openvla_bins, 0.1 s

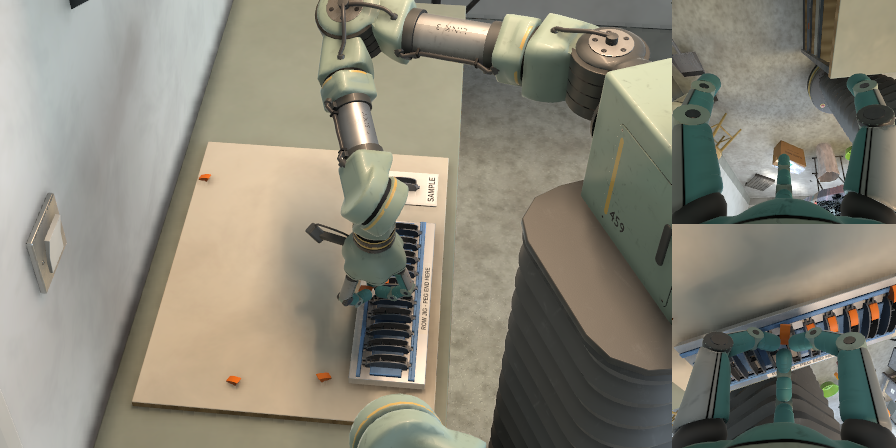R 56 103 1629, 2 57 82, 78 -53 34, 9, tips 0 -13 133, 12 8 133, -9 5 131. L 57 354 1065, 1 70 71, -31 -68 67, 142, tips 0 82 147, 71 -41 147, -71 -41 147. Base. Camera 2113, -1 -70 -71

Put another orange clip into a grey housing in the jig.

132 128 131 129 119 114 12 128 128 128 128 128 128 128 128 128 128 128 128 128 128 128 255 128 128 128 128 128 128 128 128 128 128 128 128
